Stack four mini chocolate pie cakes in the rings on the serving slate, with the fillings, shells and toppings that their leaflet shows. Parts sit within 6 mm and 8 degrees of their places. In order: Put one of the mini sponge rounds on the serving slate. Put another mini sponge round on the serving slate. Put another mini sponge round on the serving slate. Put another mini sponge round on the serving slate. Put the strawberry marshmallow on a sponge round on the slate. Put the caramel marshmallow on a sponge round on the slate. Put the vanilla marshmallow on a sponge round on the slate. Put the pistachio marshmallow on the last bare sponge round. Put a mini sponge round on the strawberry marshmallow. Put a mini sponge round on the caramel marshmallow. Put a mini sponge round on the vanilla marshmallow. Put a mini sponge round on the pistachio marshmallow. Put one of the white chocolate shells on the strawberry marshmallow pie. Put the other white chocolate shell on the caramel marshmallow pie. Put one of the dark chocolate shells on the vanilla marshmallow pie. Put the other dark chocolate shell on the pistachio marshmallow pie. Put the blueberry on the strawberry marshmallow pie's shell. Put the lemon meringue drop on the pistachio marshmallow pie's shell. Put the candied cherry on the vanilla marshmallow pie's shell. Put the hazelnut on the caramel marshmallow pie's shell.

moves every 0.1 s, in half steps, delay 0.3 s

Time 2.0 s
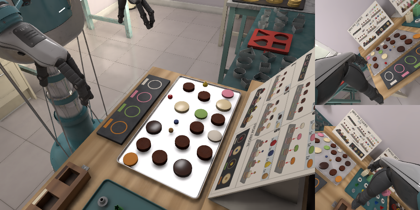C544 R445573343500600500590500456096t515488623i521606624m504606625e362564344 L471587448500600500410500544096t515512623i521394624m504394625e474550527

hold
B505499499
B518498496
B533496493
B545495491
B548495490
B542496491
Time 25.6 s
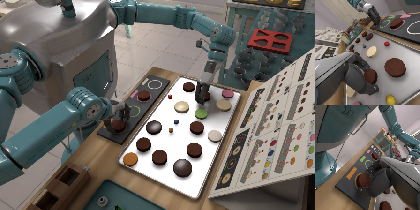C544 R455645380500600500548500588039t515518625i521573625m504572625e395600307 L532647416501600500547500588058t515490625i522417625m504417625e520607501

Rt500501500i500499500 L500500500t500494500i500505500m500505500
Rt501500500i500499500 L500498500
Rt500499500i500501500m500501500 Li500505500m500505500
R500500500502498500500t500498500i500502500m500502500 L500498500500498500500t500496500i500505500m500505500
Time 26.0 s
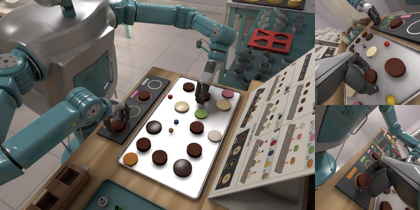C544 R455645380500600500548500588040t515518625i521573625m504572625e395600307 L532647416501600500547500588056t515489625i522418625m504417625e520607501

Rt500497500i500503500m500503500 Lt500496500m500505500
Rt500497500i500503500m500504500 Lt499500500i499500500m500501500
Rt500493500i500508500m500510500 Lt500496500i500503500m500501500
R500496500t500495500 L500496500t500494499i500504499m500502499
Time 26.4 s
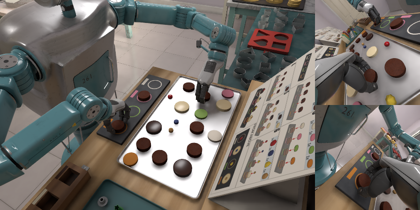C544 R455645380500600501547499588043t515516625i522575625m504574625e395600307 L532647416501600500547500588043t515483625i521425625m504424625e520607501

R500482500498498500500 L500482500t500493499i500505499
R502466499 L498466500t500493499i500505500m500503500
R508466494500502500500 L489464503m500503500
R518476486 L477472511500502500500
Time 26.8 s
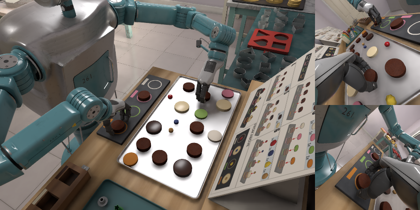C544 R455643380500600500546500589057t515511625i522582625m504583625e396599307 L532645416501600500547500588040t515481624i521426625m504425625e520607501

R531482473e506486499 L458480519t501495499
R546484462 L441484525t501496499i499503499
R557488450 L423486531t500497500i499502500m500501500
R565494442 L411490536t500498500e485490554
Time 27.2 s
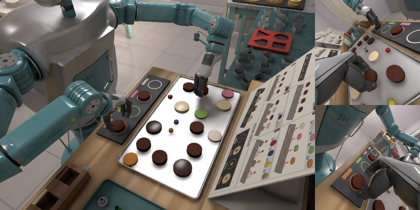C544 R459638377500600500547500588058t515510625i522583625m504584625e397597307 L528639418501600500547500588039t515480624i521427626m504426625e520605504

R570498439 L406494539t500499500i500501500
R570502439 L404496541
R570506439 L404500539
R567510442 L407504537t500499500
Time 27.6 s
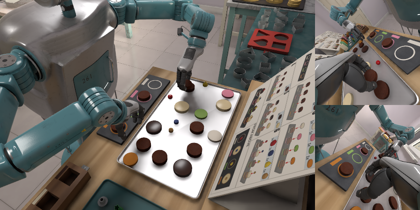C544 R472636366500600501547499588058t515510625i522583625m504584625e402597308 L510637426501600500547500588039t515481624i521427626m504426625e517603515

R559512450498502500500 L420508534
R547514460e529500507 L436508528
R531512473 L457506518i500500499
R518508484 L475504510
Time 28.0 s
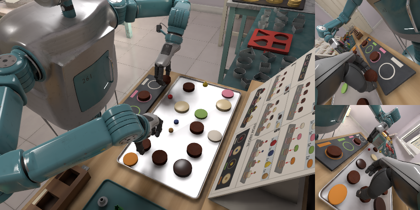C544 R485638354500600501547499588058t515510625i522583625m504584625e409599310 L491637434501600500547500588040t515481624i521427626m504427625e513603523

R510504494 L488502505t500499500
R505502497 L496502501
Lt500498500
Lt500497500
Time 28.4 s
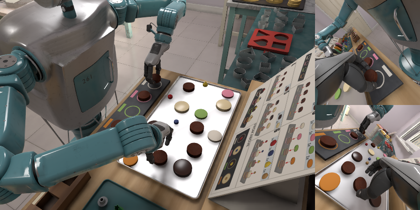C544 R490640350500600500548500588058t515510625i522583625m504584625e413599310 L485638437501600500547500588040t515481625i521427625m504427625e512603526

L500500500i500502500
hold
hold
R498520500 L500516502t500499499i500501500
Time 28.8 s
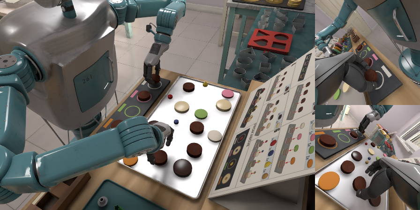C544 R490640350500600500548500588058t515510625i522583625m504584625e413599310 L485639436500600500547500588039t515481625i521427625m504427625e512603526

R498538500 L500532502e494506507
R498540500 L500532502t500499500
R500528500 L502522500t500497500
R500514500 Lt500495500i500503500m500502500
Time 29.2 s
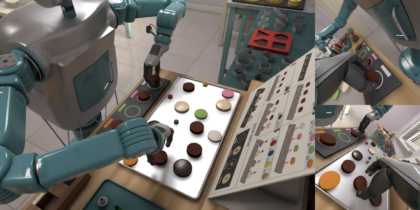C544 R490644350500600500548500588058t515510625i522583625m504584625e412600310 L485642437500600500547500588039t515481624i521427625m504427625e511604526

L500504500i500502500
Lt500497499
Lt500498500m500501499
Li500501500
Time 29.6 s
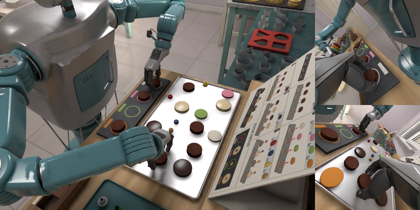C544 R490647350500600500548500588058t515510625i522583625m504583625e412602311 L485645437500600500547500588038t515480625i521427625m504427626e511605527

Rt500507500i500495500m500495500 Lt500499500
R500500500 Lt500499500i500499500m500500501
R500498500i500495500 Lt500501500m500499501
Rt500505500i500495500m500495500 Lt500502500i500498500m500498500
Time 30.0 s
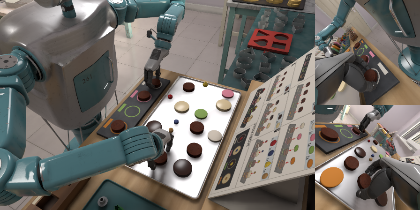C544 R490647350500600500548500588056t515511625i522582625m504583625e412602311 L485645437500600500547500588039t515481625i521427625m504427625e511605527

R500498500500502500500t500504500m500495500 L500500500500498500500t500503500i500497500m500497500
R500500500t500501499i500499500m500499500 Lt500503500i500497500m500497500
Rt500505499i499497500m500499500 Lt500507500i500493500m500492500
Rt500506499i499496500 Lt500505500
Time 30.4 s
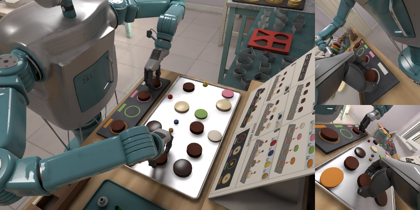C544 R490647350500600500548500588043t515518625i522576625m504576625e412602311 L485645437500600500547500588043t515483625i521425625m504425626e511605527

R500490500t500506499i500495499 L500490500
R500472500t500506499i500495499m500498499 L500472500i500498500
R500466502i500495499 L502466499500496500500
R499474506m500498500 L509476498500492500500
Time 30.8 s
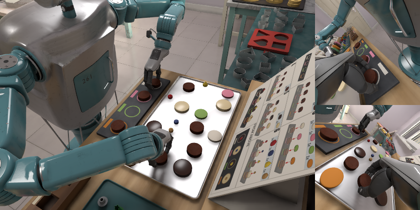C544 R490646350500600500549500587041t515519624i521575625m504576625e412602311 L485644437500600500547500589055t515488625i521419625m504417626e511604527

R495484511 L520486494500484502500m500501500
R489488518 L530490493500474502500
R486488525500502500500 L537490490500466500500
R484488533500504500500 L544490488500462500500
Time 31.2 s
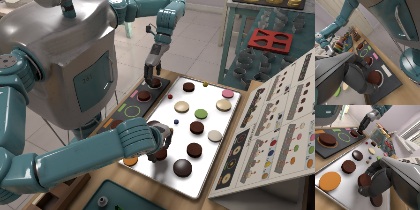C544 R489641351500600500549500587039t515520624i521574625m504575625e412599310 L487639436500600500541500591056t515488625i521418625m504417626e511602527

R483490535e491490496 L550492487500460500500
R481492537502504500500e494490499 L552494488500460500500
R481494537e492494498 L552494488500460498500
R480496538500504500500 L552496488500460498500
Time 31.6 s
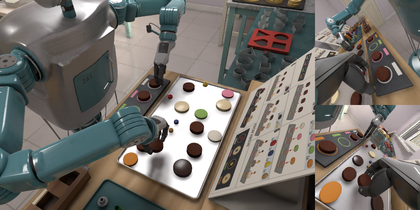C544 R486638357500600500550500587038t515520624i521573625m504574625e411598310 L496637434499600500516500599056t515489625i521418625m504418626e511601528

R481498537500504500500 L553498486500460500500
R481496537m500498500 L551498485500460500500
R479496536502502500500t501504500 L552498488500460498500
R480498538502504500500 L552498488500460498500
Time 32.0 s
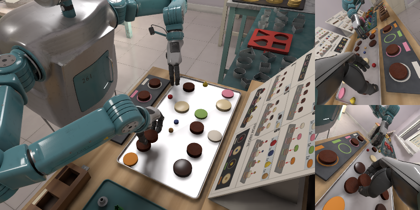C544 R482637365500600500553500585038t515521624i521573625m504574625e410597310 L507636431499600500487500599056t515489625i521418625m504418626e512601526

R480498538500504500500 L552500488500460500500
R481498537500504500500t500503500i500498500m500500499 L553500486500460500500
R481500537t500502500 L551502485500460498500e514498475
R481500537500504500500t500501500i500499500 L551502485500460498500
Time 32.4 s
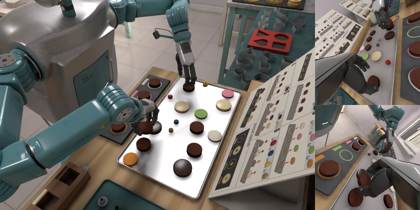C544 R478637373500600500555500584037t516521624i521573625m504573625e410597310 L518636428499600500459500591056t515489625i521418625m504418626e514601522

R480500538 L552502488498460500500
R480500538500504500500m500500501e510492502 L552502488498460500500
R481502537t499501500i500499500 L552502488500460498500
R481502537502504500500 L551502485500460498500
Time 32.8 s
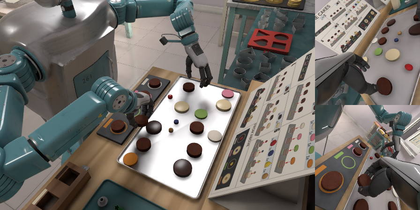C544 R474637380500600500557500582038t516520624i521573625m504574625e411597310 L528636425499600500435500576056t515489625i521418625m504418626e517602516

R481502537 L551504485500460498500
R480502538500504500500t500501500i500499500 L552506488500460500500
R480502538 L552506488500460500500
R481504537500504500500 L550508487500462498500
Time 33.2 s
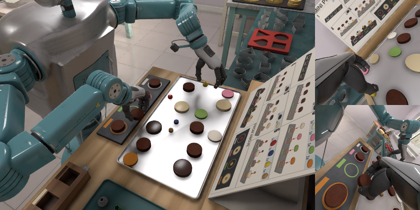C544 R470637388500600501559500581039t515520625i521573625m504574626e414596311 L539637422500600500416500554056t515489625i521418625m504418626e519602508

R484506533 L546510486500464498500
R485506529 L538510489500466498500
R489504522500502500500 L529506492500474500500
R493502513 L517504496500484500500
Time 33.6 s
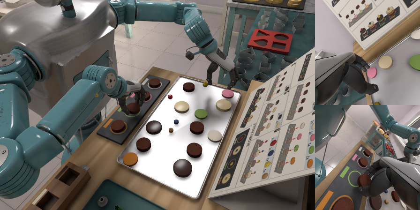C544 R467638396500600500561500579040t515519625i521574625m504574626e419597313 L550638420500600500404500528056t515489625i521418625m504418626e521604499

R496502507 L511502498500492500500
Rt501501500 L504502499
hold
hold
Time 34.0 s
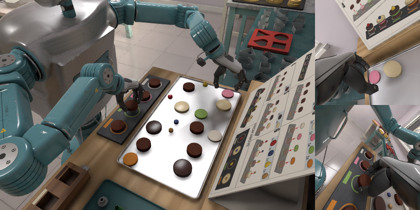C544 R465639399500600500562500579040t515519625i521574625m504574626e421597314 L554639418499600500401499515056t515489625i521418625m504418626e521604494

R498516501 L502510500500500498500e501498502
R497532503 L504520501
R498532501 L502528499
R500522500 L500532500
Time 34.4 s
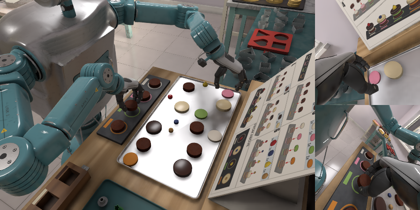C544 R465640399500600500562500579040t515519625i521574625m504574626e421598314 L554640418500600500401500515056t515489625i521418625m504418626e521604494

R500512500 L498528500
L500520500
hold
L500504500
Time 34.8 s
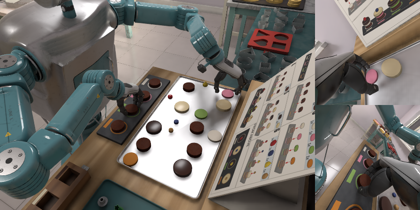C544 R465645400500600500562500579040t515519625i521574625m504574626e421601314 L554646418500600500401500515056t515489625i521418625m504418626e521606495

hold
Rt500501500 Lm500499500
hold
Ri500499500 Lt500495500i500505500m500505500
R500500500500502500500t500501500i500500501 L500502500
Rt500499500i500501500m500501500e500494500 Li500505500m500505500
Rt500498500i500502500m500502500 Lt500496500i500505500m500505500
Rt500497500i500503500m500503500 L500502500500502500500t500496500i500505500m500505500
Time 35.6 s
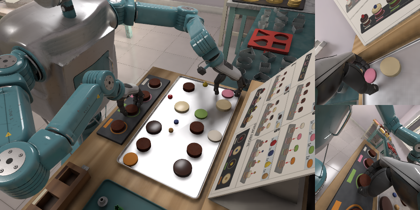C544 R464645400500600500562500579040t515519625i521574626m504574626e421601314 L555647418500600500401500515052t515487625i521420625m504420625e521607495

R502500499500502500500t500497500i500503500m500504500 Lt500496500
Rt500494500i500507500m500507500 Lt500495500
R500500500i500507500 Lt500496499i500502499
R500492500 L502492500t501493499i500504499m500502499
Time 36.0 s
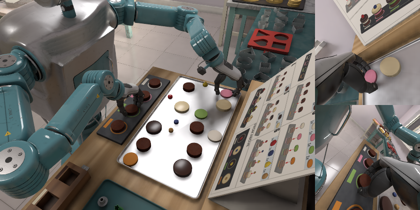C544 R464645400500600500563500578044t515517625i521576626m504576626e421601314 L554647418500600500401500515043t515484625i521426625m504426625e521607495

R500474500i500501500 L502474500
R500466498 L498464501500504500500t500494499i500505500m500503499
R499476496500502500500 L490470500500508500500t500494499
R501486488500506500500 L482478500500516500500
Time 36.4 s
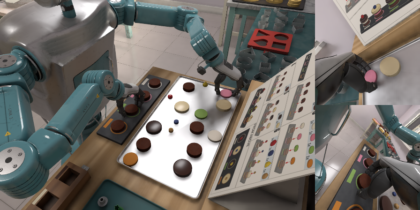C544 R465644399500600500563500578056t515511625i521583626m504582626e421599314 L555646418500600500401500515040t515482624i521427625m504427625e521606495

R501490480500510500500 L471480499500526500500t500494499
R502490474500514500500 L459480498500534500500
R501490469500516500500 L449482498500538500500e496488532
R502492466500516500500 L445486499500540502500
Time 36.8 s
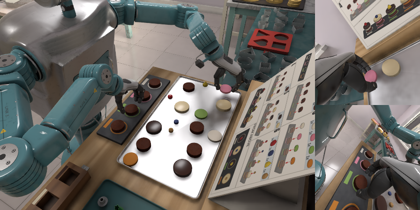C544 R465639398500600500565500576056t515511625i521582626m504583626e419597313 L552640418500600500403500524038t515481624i521428625m504428625e521604497

R503494462500516500500 L442488501500540502500t501496500i500503499
R503496462500516500500 L440490500500540500500t501497500
R503496462500516500500 L441492498500540500500i500502500
R503496462500516500500 L441494498500540502500t500497500m500501500
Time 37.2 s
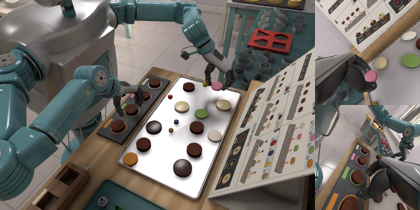C544 R465637391500600500573500568056t515511625i521582626m504583626e412596310 L541637418500600500413500549037t515481624i521429625m504428625e520602504

R503498462500516500500 L441494498500540502500t500496500i500503500m500502500
R503498462500516500500 L441496498500540500500
R503500462500516500500 L440496500500540500500t500497499i500502499
R503500462500518500500 L438498500501540502500m500501500
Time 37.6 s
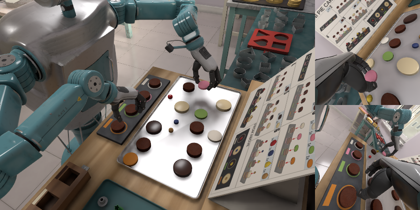C544 R466636383500600501581499559056t515511625i521582626m504583626e404595308 L529635418500600500431500572037t515481624i521429626m504429625e519602508

R503500462498518500500 L439498498501540502500t500498500i500501500
R503500462498516501500 L441498498500540500500e499494504
R503502464500516502500 L441498498500540500500
R503502464500516500500 L440498500500540500500
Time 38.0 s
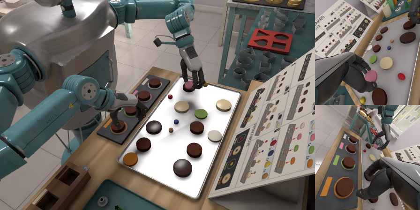C544 R466636375500600501587499549056t515511625i521582626m504583626e397595307 L516634418500600500454500589037t515481624i521429625m504429625e519602510

R503502462500516500500 L441500498500540502500
R503504462500516500500 L441502498500540502500t500498500
R503504462500516500500 L441502498500540502500
R503504462500516500500 L438502500500540500500
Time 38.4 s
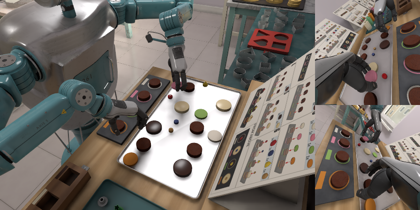C544 R466636367500600500592500538056t515511625i521582626m504583626e392594307 L504634418501600500482500598038t515482625i521429626m504429625e519602510

R503504462500516500500 L439502498500540500500i500501500
R503506464498516500500 L441504498502540500500
R503508464498518500500 L441504498502538500500
R504510466500516500500 L445504499500536500500t500498499
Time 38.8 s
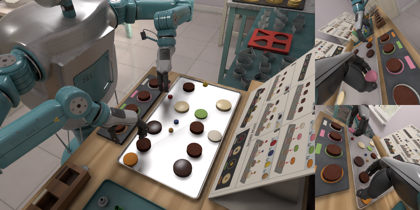C544 R467637359500600501596500527056t515511625i521582626m504583626e386594307 L491634418501600500511500599038t515482625i521429626m504429625e519603507

R503508472500514500500 L453504499500534502500
R501506480500510500500 L467504500500526502500
R501504488500506500500 L480504499500518500500
R499504494500504500500 L488502499e503496495
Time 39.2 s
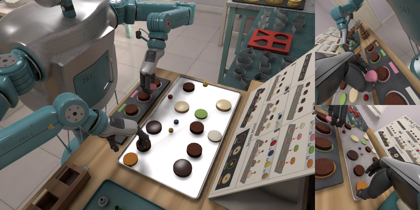C544 R468639352500600501599500516056t515511625i521582626m504583626e383595307 L479635418501600500537500593038t515482624i521429626m504429625e520605502

R501502496e500492500
L498500500500500502500
hold
hold
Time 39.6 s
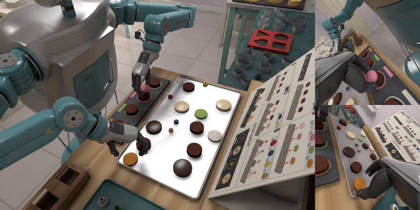C544 R468640350500600501599500511056t515511625i521582626m504583626e382594307 L475636418501600500547500588038t515482624i521429626m504429625e521605500

hold
R538506503
R572512507
R560522506
